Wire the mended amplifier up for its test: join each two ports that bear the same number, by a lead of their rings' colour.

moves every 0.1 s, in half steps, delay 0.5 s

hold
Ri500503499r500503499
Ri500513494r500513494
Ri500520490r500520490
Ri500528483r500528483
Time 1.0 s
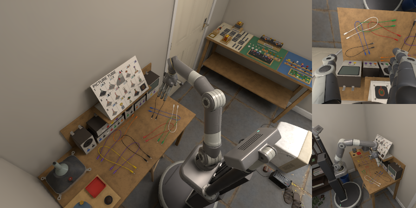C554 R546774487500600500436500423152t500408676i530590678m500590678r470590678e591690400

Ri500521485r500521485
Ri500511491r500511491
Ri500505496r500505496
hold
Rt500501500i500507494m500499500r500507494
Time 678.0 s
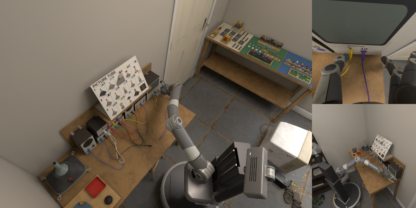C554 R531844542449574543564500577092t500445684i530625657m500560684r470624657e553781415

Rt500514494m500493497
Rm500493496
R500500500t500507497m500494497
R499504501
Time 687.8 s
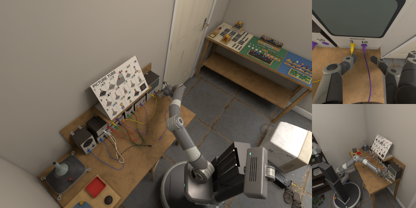C554 R537842536449574543564500577039t500467680i530622659m500530682r470625656e553774411

R501500401500446497500t500503498m500494499e533456483
R500504397500444497500t500504501m500495500e536460486
R499506398500442497500t500506502m500496500e535464487
R499506398500442497500e532468490
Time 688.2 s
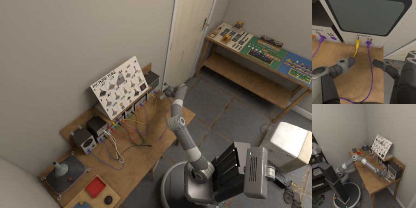C554 R539839528445575537555499584044t500465661i530621660m500532661r470625656e555770409

R499506398500442497500t500504500e530470489
R499506398501442499500t500504500e529474487
R499506398501442499500e526478487
R499506398500442500500t500502499i500502498m500494498r500498502e523478487
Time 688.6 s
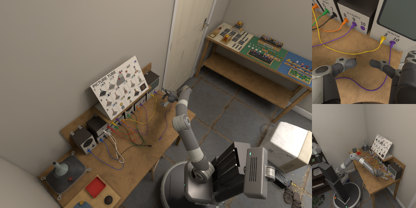C554 R539839509437575519524496597032t500469657i530621660m500525660r470625656e561760404

R500508397500442500500t500502500i500503497m500499500r500499500e519480485
R502508398500442500500t500502498i500503498m500496498r500498502e515480484
R500508397500442500500t500501500i500505496m500503501r500501499e512482481
R500510397501442501500
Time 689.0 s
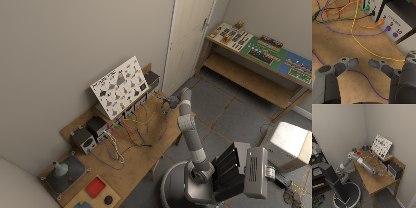C554 R539841483436576490476493597023t500475658i530621660m500521660r470625656e567753400

R499512398500442503500i500502498m500503501
R497514405499448501500r500502498
R498520418499458501500i500502498
R497522443500472500500
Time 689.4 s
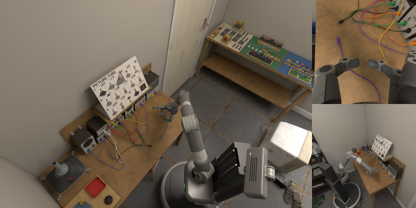C554 R540842460445576466438491578018t500477657i530622660m500518659r470624657e572747396

R494518467499486499500
R498512486499494499500
hold
R500500500
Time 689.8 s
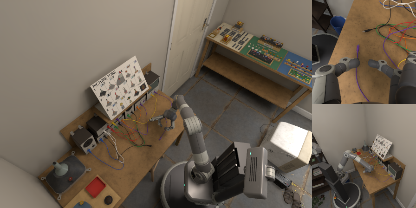C554 R540845438461576448413488548020t500477658i530623659m500521660r470622659e574743390

hold
hold
hold
R500502497500506500500
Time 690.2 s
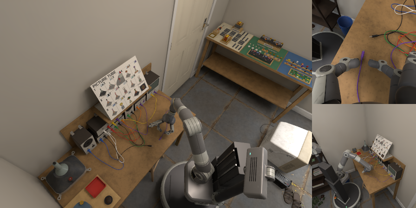C554 R540849432467576444409489539021t500477658i530623659m500521660r470623659e573742388

R499506493500516500500
R495510486500528500500
R492518480500536500500
R491532478500534500500e498490474
R490544480500526500500
R491550487
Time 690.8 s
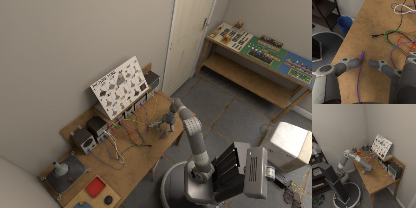C554 R540849432466576445409489540021t500477658i530623659m500521660r470623659e574742388

R496546493
R497536497
R497520497
R501508499r500502498
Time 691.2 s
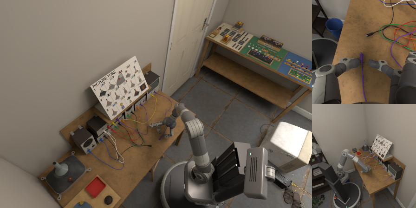C554 R538853428454576454421489561021t500477658i530623659m500521660r470623659e575740383

hold
R500506500r500502498
Rt500499502
R500506500500500500500t500502502i500502498m500496500
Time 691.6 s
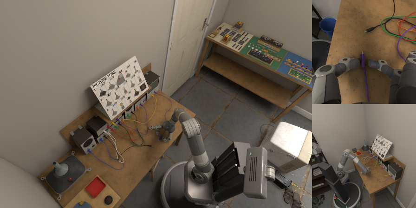C554 R536863426451576456425489565021t500477658i530623659m500521660r470623659e571742385

Rt500503501m500495500r500501499
Rt500504501m500495500
Rm500495500
Rt500503501m500495500
Rm500495500
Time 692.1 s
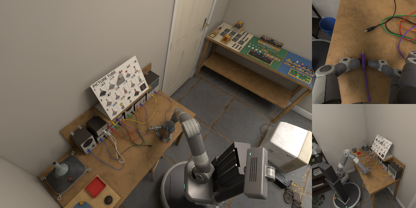C554 R536864426451576457425489565020t500478657i530623659m500521660r470624658e571742385

Rt500503501m500495500
Rt500503501m500495500
Rt500502499i500502498m500494497
Rt500511494i500499501m500481487r500498502
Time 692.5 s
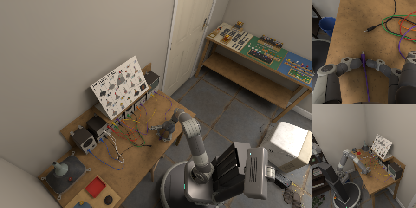C554 R537864426451576457425489565010t500481657i530622660m500515660r470623658e571742385

Rt500518487i500496503m500471476r500494505
Rt500521486i500493506m500468473r500491508
Rt500523485i500492506m500466472
Ri500492506r500491507
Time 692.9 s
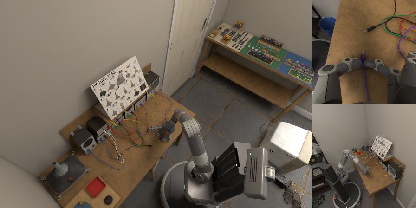C554 R537864426451576457425489565005t500483658i530622660m500511661r470623658e571742385

Ri500492505r500489508
Ri500493505r500489508
Ri500494504
Ri500508494r500505496
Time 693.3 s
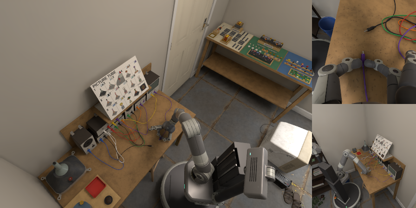C554 R536864426451576457425488565004t500483657i530616664m500511660r470621660e571742385

Ri500513490r500510491
Ri500514489r500514488
Ri500513489r500514487
Rm500465471r500510490
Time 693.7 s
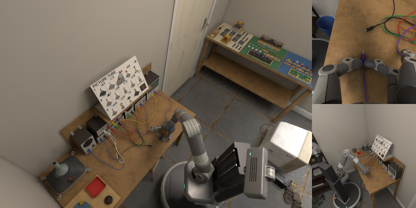C554 R536863426450576459425486565004t500483658i530608670m500511660r470616664e571742385

Rr500499501
Rr500493507
hold
hold
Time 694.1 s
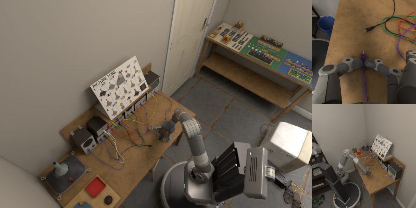C554 R536864426450576458425487565004t500484658i530618663m500511661r470621660e571742385

hold
R500494497
R500480500500502500500
R495456513500508500500
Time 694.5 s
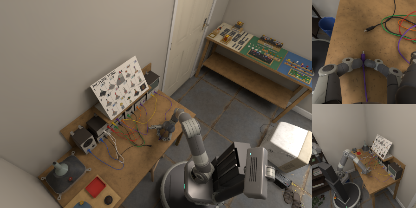C554 R536864426451576457425489565004t500484658i530626656m500511661r470625657e571742385

R490440528499518499500
R485446549499530499500
R480460567499540499500
R480472576496546498500
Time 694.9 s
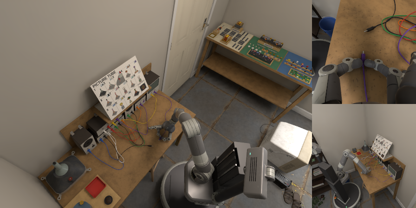C554 R536863426451576457425489565004t500484658i530626656m500511661r470623659e571742385

R478480577496550498500e482504498
R478486580497550497500
R477488578497550497500
R478492580496552498500
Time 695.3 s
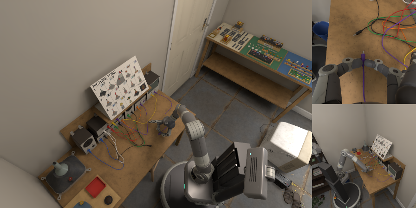C554 R534851434445576466437490577004t500484658i530626656m500511661r470623659e575738380

R478492580496552498500
R477494581497550500500
R477496581497550500500
R478500583496550498500
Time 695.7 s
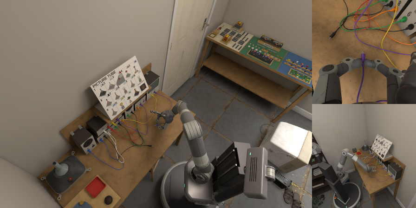C554 R528847452438577485469494595004t500484658i530626656m500511661r470623659e572739380

R475502582494548500500e449534503
R472504582496546501500e446540509
R471508581497544503500e447544513
R470512582496542504500
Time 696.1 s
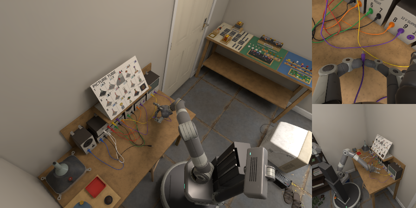C554 R524846468437577503502498600004t500484658i530626656m500511661r470623659e566742381

R465520581494538505500
R464528573496530504500
R465532562497522503500
R471528543500514503500
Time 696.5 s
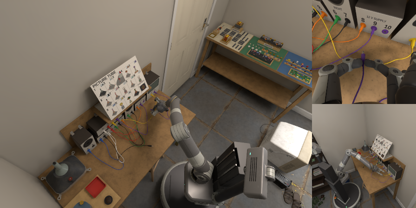C554 R517846489442578523542504591004t500484658i530626656m500511661r470623659e555750383

R479522522501506501500
R491510508
hold
hold
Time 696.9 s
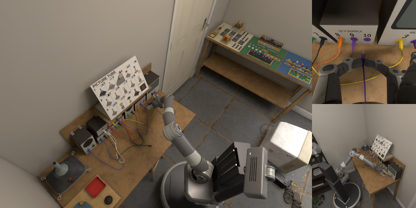C554 R511850504447578532561509578004t500484658i530626656m500511661r470623659e545762389

hold
hold
R496500504
R491500508
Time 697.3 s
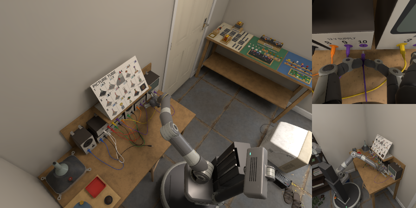C554 R506854510448578535566511574004t500484658i530626656m500511661r470623659e542768393

R490502509
R490500509
R491500508
R493500507
R491500505
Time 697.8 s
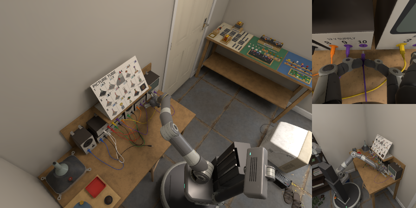C554 R506854510448578535566510574004t500484658i530626656m500511661r470623659e542768393

R493500504
hold
R497498503
hold
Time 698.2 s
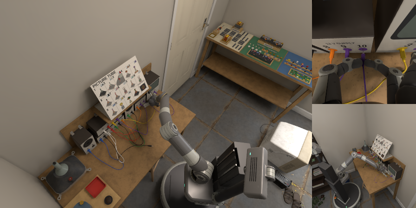C554 R504854513448578535566510574004t500484658i530626656m500511661r470623659e541770394

hold
R494500503
R491500502
R490498504
